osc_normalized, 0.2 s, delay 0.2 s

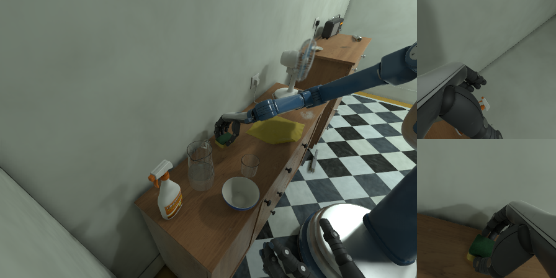R 801 -397 52, 37 10 -92, 59 -79 15, 53, tips 22 26 177, 30 101 178, 6 102 178, -18 97 173, -39 99 155. L 733 231 300, 27 -95 17, -93 -30 -23, 136, tips 21 15 175, 30 -148 177, 6 -149 178, -18 -150 173, -40 -147 146. Camera 951 401 761, -7 -75 -66, -99 11 -2

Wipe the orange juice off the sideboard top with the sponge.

[0.000, 0.001, -0.014, 0.000, 0.000, 0.000, 0.28, 0.000, 0.000, 0.000, 0.000, 0.000, 0.000, 0.000, 0.000, 0.000, 0.000, 0.000, 0.000, 0.000, 0.000, 0.000, -0.001, 0.002, 0.000, 0.000, 0.000, 0.000, -1.00, 0.000, 0.000, 0.000, 0.000, 0.000, 0.000, 0.000, 0.000, 0.000, 0.000, 0.000, 0.000, 0.000, 0.000, 0.000]
